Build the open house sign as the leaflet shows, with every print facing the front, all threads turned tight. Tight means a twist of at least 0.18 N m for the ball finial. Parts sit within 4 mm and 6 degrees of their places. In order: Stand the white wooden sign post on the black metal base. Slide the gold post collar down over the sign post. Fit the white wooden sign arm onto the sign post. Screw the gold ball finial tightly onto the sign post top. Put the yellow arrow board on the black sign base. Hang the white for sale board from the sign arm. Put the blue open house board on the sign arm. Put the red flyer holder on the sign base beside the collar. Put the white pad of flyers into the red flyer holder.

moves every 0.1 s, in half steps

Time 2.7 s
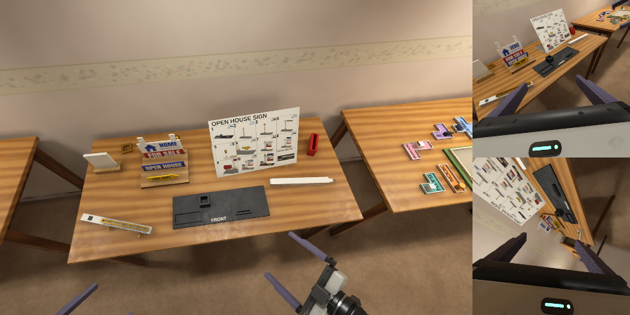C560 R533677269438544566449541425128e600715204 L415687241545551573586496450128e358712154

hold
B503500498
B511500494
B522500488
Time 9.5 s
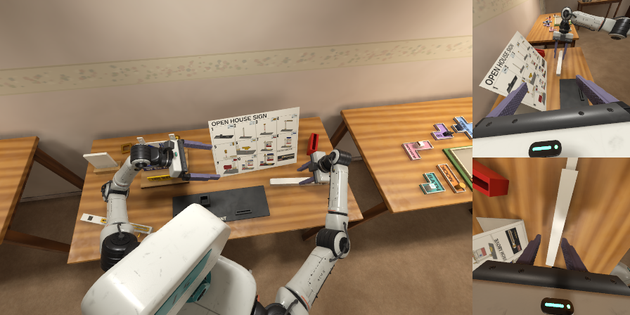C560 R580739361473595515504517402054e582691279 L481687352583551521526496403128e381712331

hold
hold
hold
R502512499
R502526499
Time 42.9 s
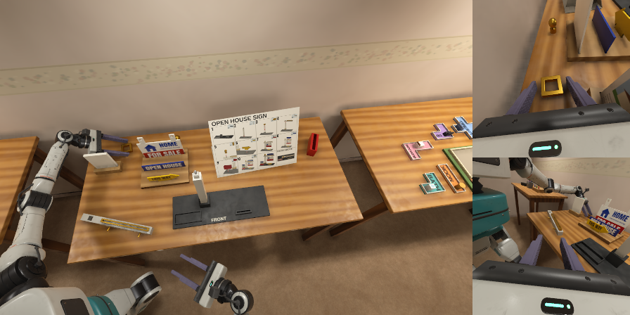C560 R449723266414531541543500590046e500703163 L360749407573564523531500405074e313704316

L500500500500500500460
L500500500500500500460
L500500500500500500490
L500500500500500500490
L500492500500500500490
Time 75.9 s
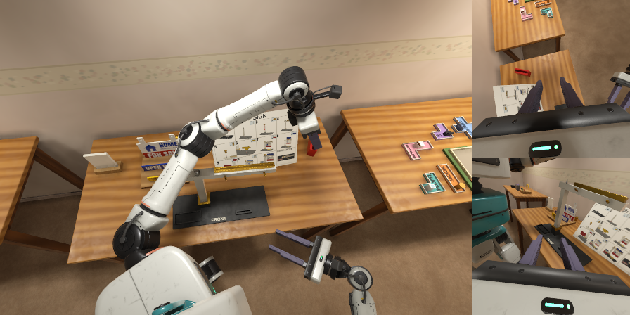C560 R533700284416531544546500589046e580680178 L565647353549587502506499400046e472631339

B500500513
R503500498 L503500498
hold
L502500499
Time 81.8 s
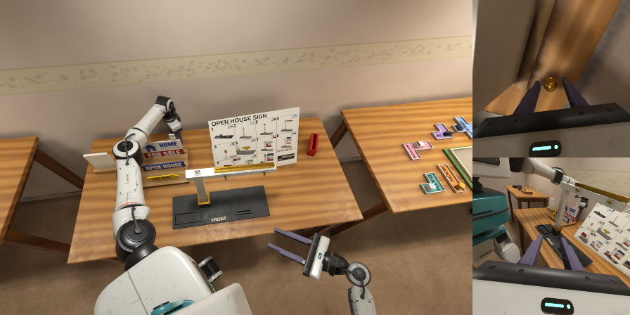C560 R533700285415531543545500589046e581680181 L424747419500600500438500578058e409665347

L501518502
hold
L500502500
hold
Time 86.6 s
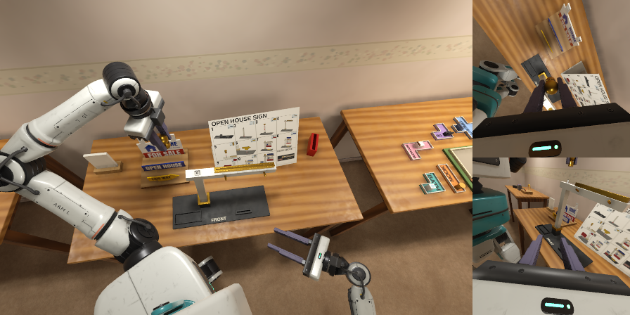C560 R533700285415531543545500589046e581680181 L447648346506600507523492597032e382606305

L586494451494524512500e567450521
L573506454495516506500
L563524457492510503500e541480517
L553540461493506501500e528500534
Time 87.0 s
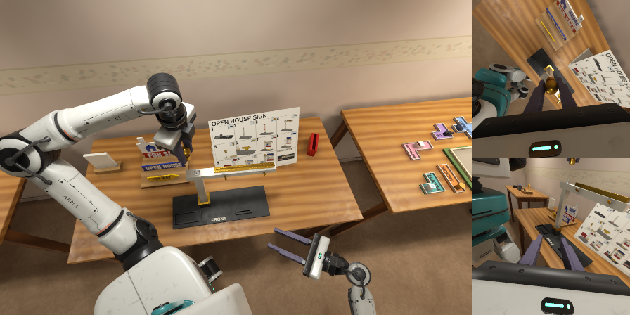C560 R533700285415531543545500589046e581680181 L463650336498600503536498593032e395597309

L536548475494502499500e514514535
L519550488496500498500
L508542497
L502530499
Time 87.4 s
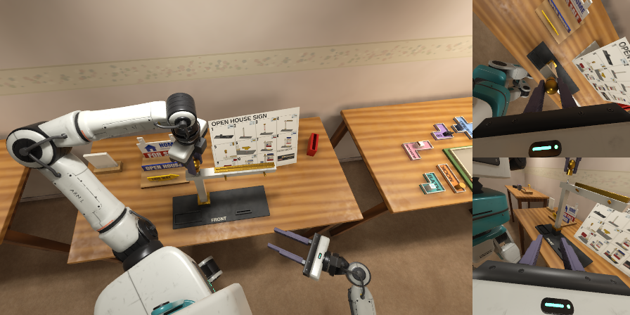C560 R533700285415531543545500589046e581680181 L468661332498600500537501593032e397599314

L500514500
hold
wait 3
L498500501
L498502501
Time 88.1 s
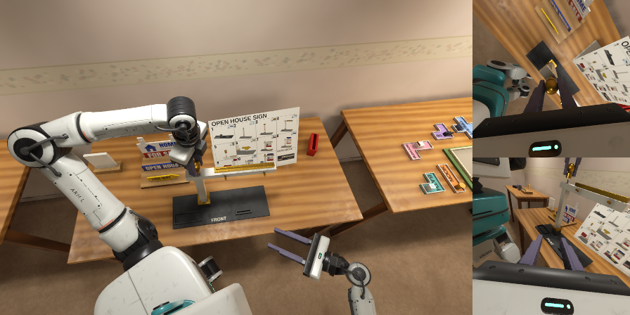C560 R533700285415531543545500589046e581680181 L468662332498600500537501593032e396600315

L498502501
hold
L500502500
L500504500
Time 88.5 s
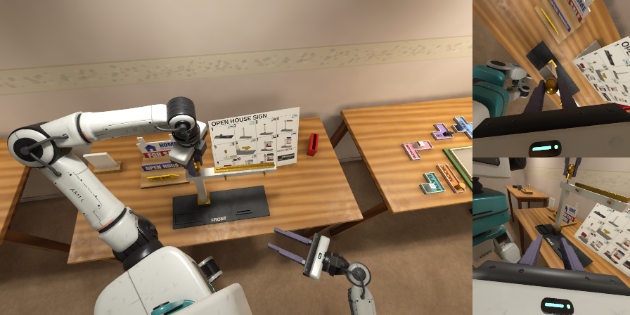C560 R533700285415531543545500589046e581680181 L468663332498600500537501593032e396600315

hold
hold
L500500500
L500502500
hold
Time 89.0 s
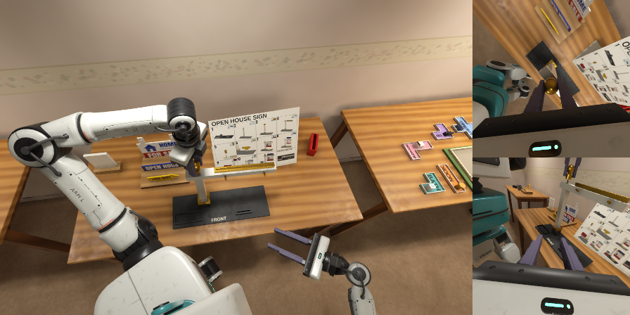C560 R533700285415531543545500589046e581680181 L468664332498600500537501593032e396600315

hold
hold
L500494500
L500490500
L502494499
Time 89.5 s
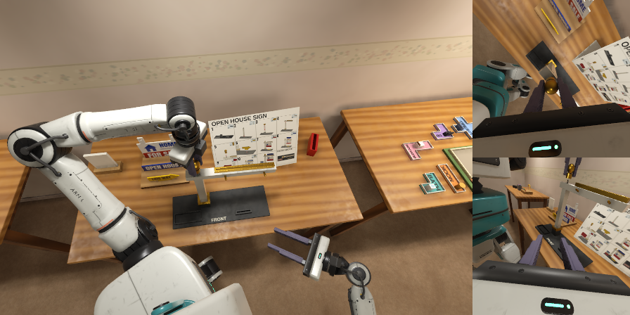C560 R533700285415531543545500589046e581680181 L468663332498600500537501593032e396600315

hold
L502500499
hold
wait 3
L500502500502500499500
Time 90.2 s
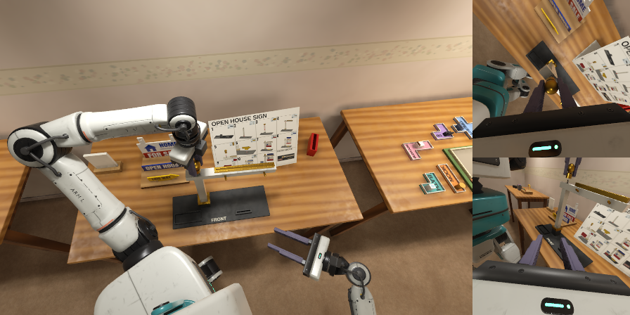C560 R533700285415531543545500589046e581680181 L468663332498600500537501593032e397600315

L500504500
L498504501
L500504500
hold
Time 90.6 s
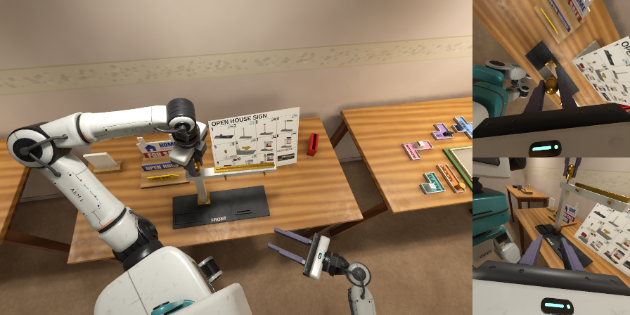C560 R533700285415531543545500589046e581680181 L468664332499600501537500593032e396600315

L500502500
L500504500
L500504500
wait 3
L500498500
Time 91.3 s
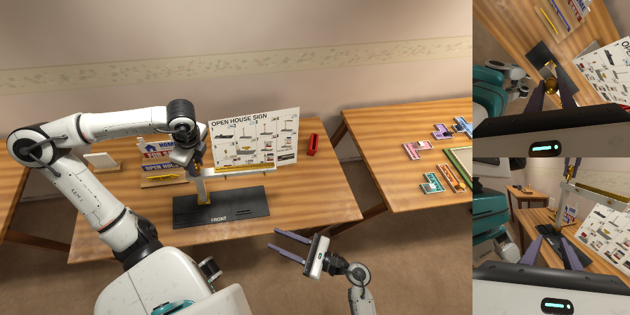C560 R533700285415531543545500589046e581680181 L468664332499600501537500593032e396600315

L500496500
L501496502498500501500
L501498502
hold
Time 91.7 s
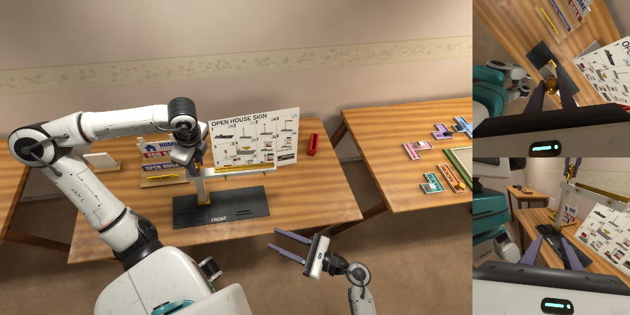C560 R533700285415531543545500589046e581680181 L468663332498600500537501593032e397600315

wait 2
L500500500
L500502500
L500504500
L500504500
L500504500
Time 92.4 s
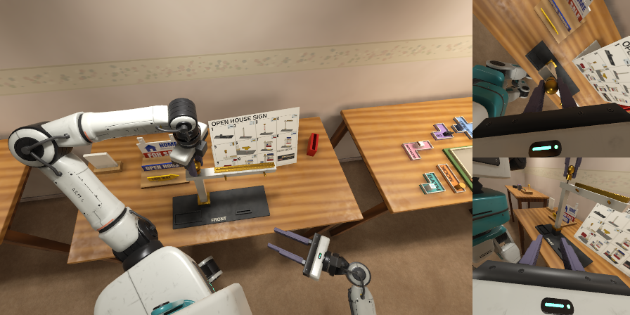C560 R533700285415531543545500589046e581680181 L468664332498600500537501593032e397600315

L500504500
L500504500
L500504500
hold
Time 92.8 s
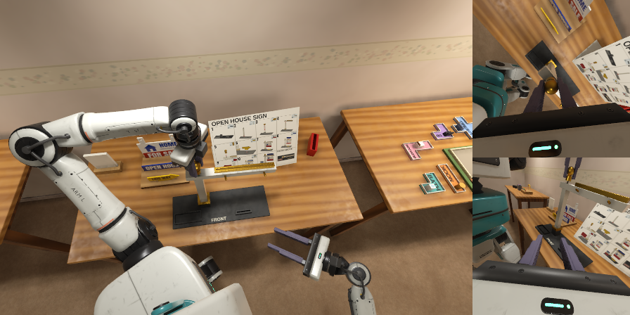C560 R533700285415531543545500589046e581680181 L468665332498600500537501593032e397600315

L500502500
L500502500
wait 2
L500500500
L500502500
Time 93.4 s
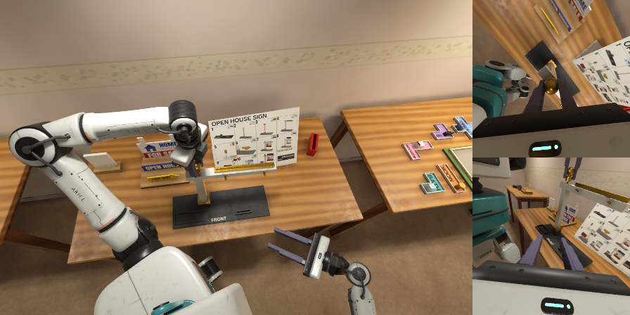C560 R533700285415531543545500589046e581680181 L468666332498600500537501593032e396601315

L500506500
L500506500
L500506500
L500506500
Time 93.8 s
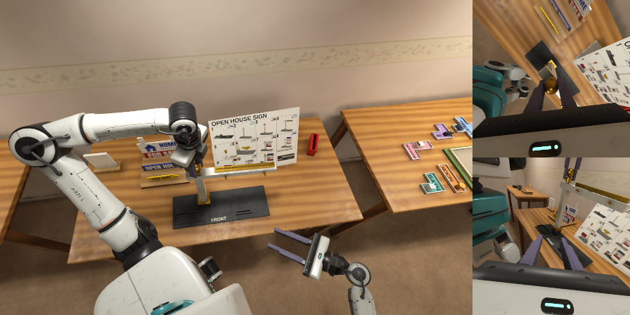C560 R533700285415531543545500589046e581680181 L468667332498600500537500593032e396601315

L500508500500500500500
hold
L500506500
L501506502
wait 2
L500506500500528500500
L500508500498562501500
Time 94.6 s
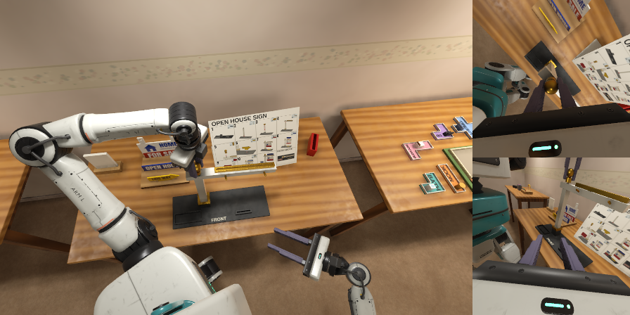C560 R533700285415531543545500589046e581680181 L468667332498600501544500590031e396602316

L501508502498590501500
L501508502498608501500
L501508502498616501500
L500508500498618501500e502544542
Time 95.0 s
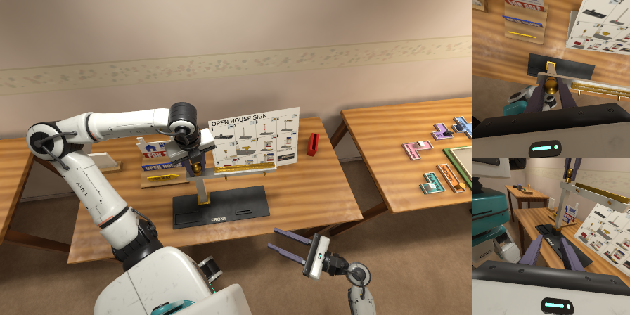C560 R533700285415531543545500589046e581680181 L468667332498600501594501535031e395609324

L500508500497620502500e505542539
L498508501497620502500
L500508503497618502500
L500508503498618504500
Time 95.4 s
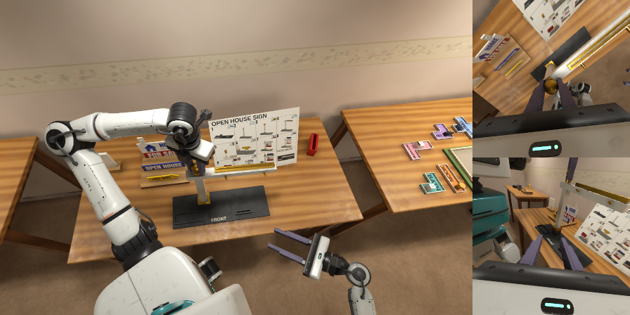C560 R533700285415531543545500589046e581680181 L468667332499600500587501450031e396617331

L500508503500618503500
L498508501500618503500
L498508501500620503500
L500508503500620503500e509522518
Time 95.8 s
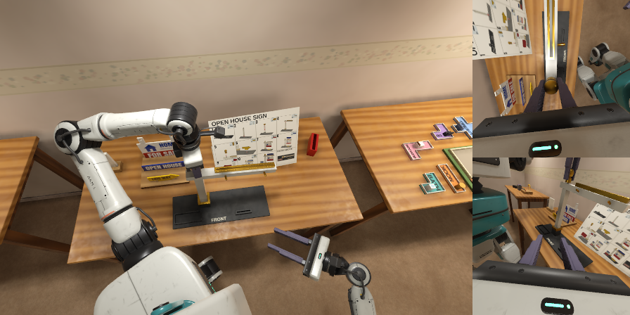C560 R533700285415531543545500589046e581680181 L468667332499600500517500401031e397621334

L500508503500618503500
L500508503498618501500
L501508502498620501500
L501508502498620501500
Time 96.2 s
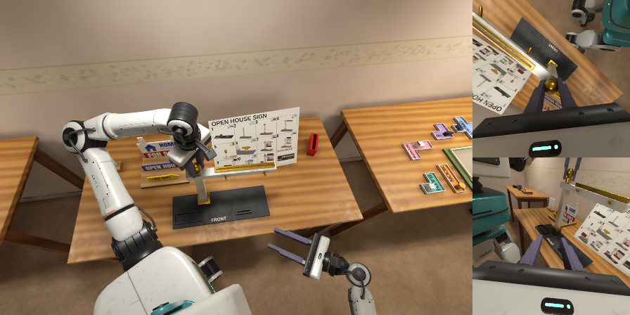C560 R533700285415531543545500589046e581680181 L468667332498600500434499425031e399624337

L501508502498618501500
L500508503498618501500e506518511
L500508503498620501500e506518511
L501508502498620501500e506512508
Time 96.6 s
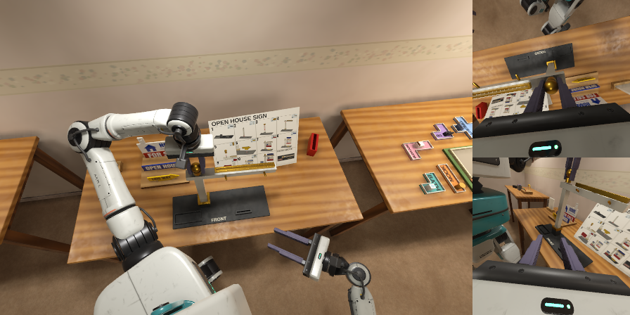C560 R533700285415531543545500589046e581680181 L468667332499600500400499503031e400627338

L501508502498618501500e505510506
L500508503500616503513e505510506
L500508503500600503500
L498508501500576503500
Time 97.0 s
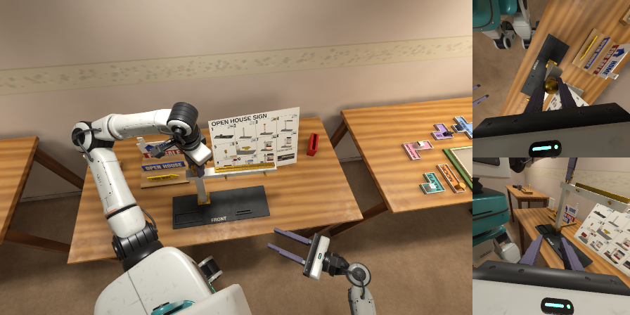C560 R533700285415531543545500589046e581680181 L468667332499600500434499575039e401629339

L500506500501544502500
hold
L500500500500502500500
hold
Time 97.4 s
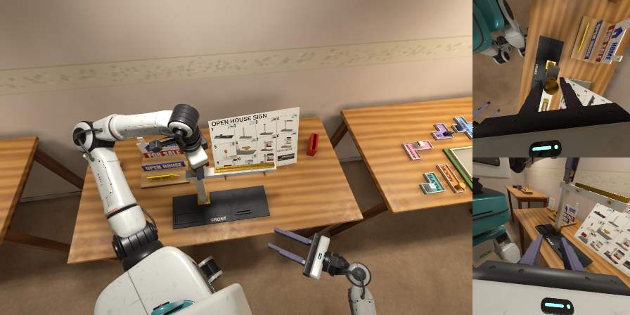C560 R533700285415531543545500589046e581680181 L468668332498600501450499587044e401629340

hold
hold
L500500500500472500500
L500500500500442500500
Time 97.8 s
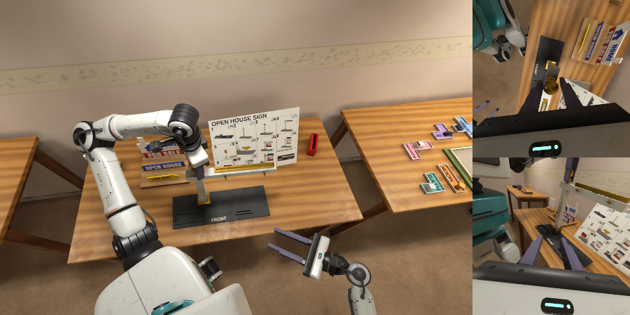C560 R533700285415531543545500589046e581680181 L468668333498600500443499582044e401629340

L500500500502416499500
L500500500503400500500
L500500500503392500500e499494498
L500500500502390499500
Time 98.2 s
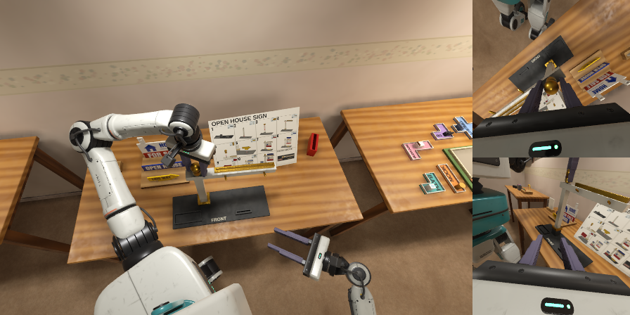C560 R533700285415531543545500589046e581680181 L468668333498600501403498525044e400627339

L500500500502390499500
L500500500502390499500
L500500500502390499500
L500500500502390499500e498492494
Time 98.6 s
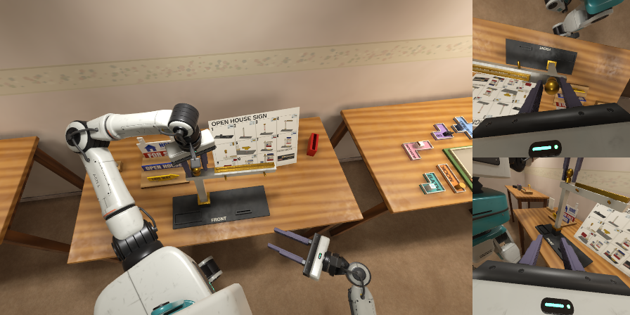C560 R533700285415531543545500589046e581680181 L468668333498600500416499446044e399625337

L500500500503390500500
L500500500503390500500
L500500500503390500500
L500500500502390499500e497490492
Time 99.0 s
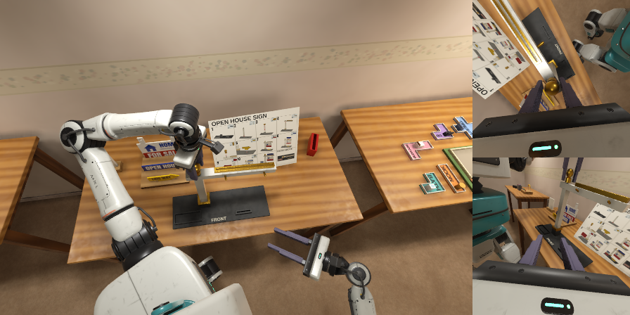C560 R533700285415531543545500589046e581680181 L468668333498600500483500401044e398622335

L500500500503390498500
L500500500502390499500
L502498499503390500500
L500500500503390500500e497482487
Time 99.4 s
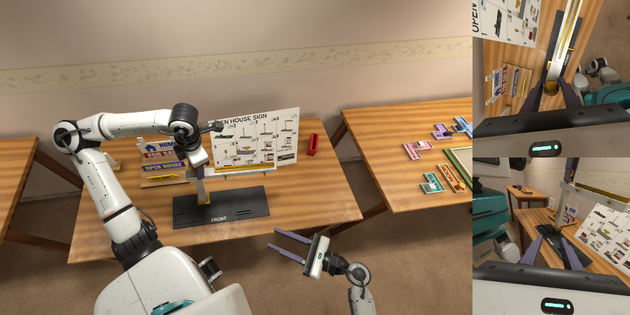C560 R533700285415531543545500589046e581680181 L468668333498600501569502428044e397618332

L500500500502390499500
L500500500502390499500
L500500500503390500500
L500500500503390500500e497474477
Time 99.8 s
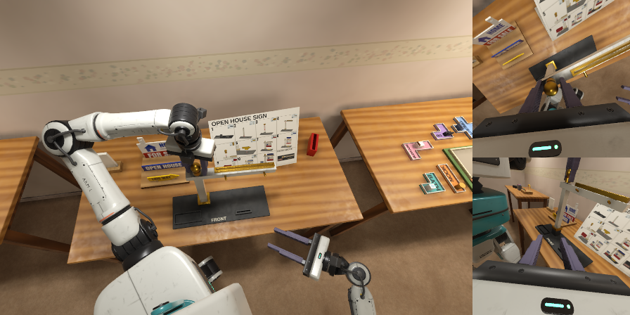C560 R533700285415531543545500589046e581680181 L468668332498600500600502502044e396613327

L500500500503390500500
L500500500502394499482
L500498500502408499500
L500500500503430500500
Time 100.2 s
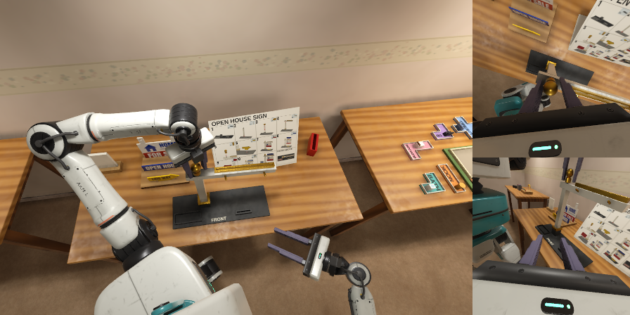C560 R533700285415531543545500589046e581680181 L468668333498600500577501564039e395607322

L500500500503460500500
hold
hold
L501500502500502500493
L501500502500500500504
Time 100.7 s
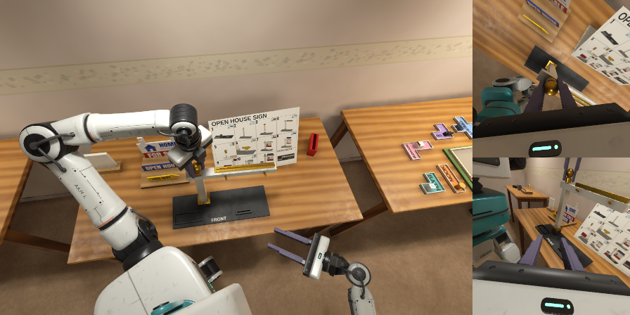C560 R533700285415531543545500589046e581680181 L468668332498600501565501576032e396605320

hold
hold
L503500500500530500500e498516517
L503500500499564498500
L502500499497590500500
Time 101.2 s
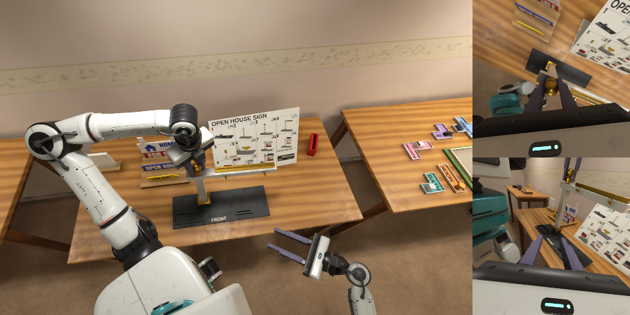C560 R533700285415531543545500589046e581680181 L468668333498600501580501560032e396608323

L502500499497608500500
L500500500498618501500
L500500500498620501500
L500500500498618501500
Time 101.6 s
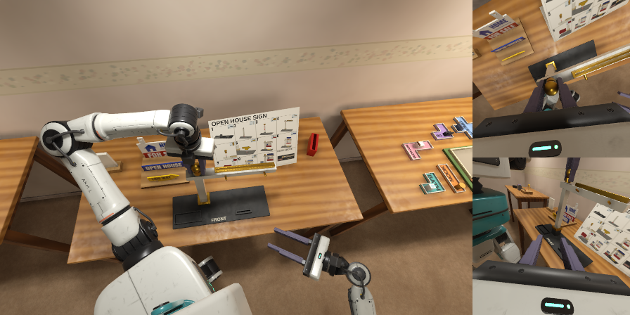C560 R533700285415531543545500589046e581680181 L468668333499600501598502480032e396615329

L500502500497618502500e510528525
L500502500497618502500
L500502500498618501500
L500502500498618501500
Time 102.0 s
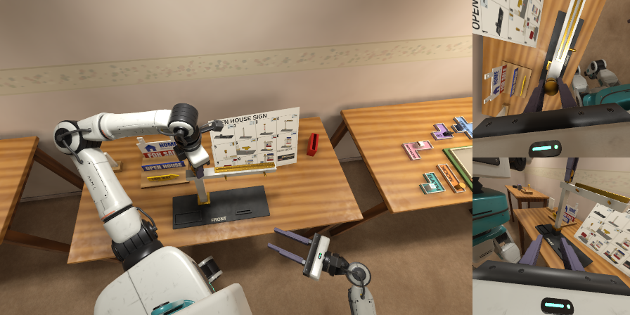C560 R533700285415531543545500589046e581680181 L468668332499600500546501411032e397621334

L498502501498618501500
L500502503498618501500
L501502502498618501500e508516514
L501502502500618500500
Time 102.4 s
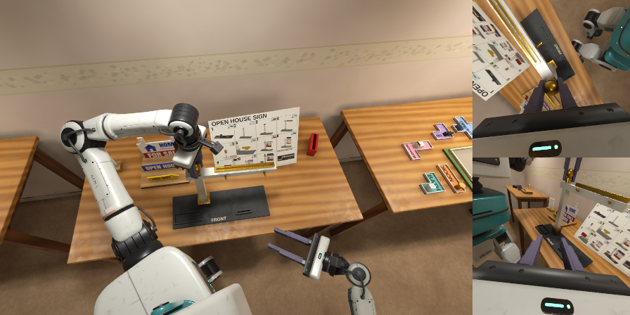C560 R533700285415531543545500589046e581680181 L468668332498600500460499408032e398624336

L500502500498618501500
L501502502498618501500
L501502502497620500500
L500502500497620500500
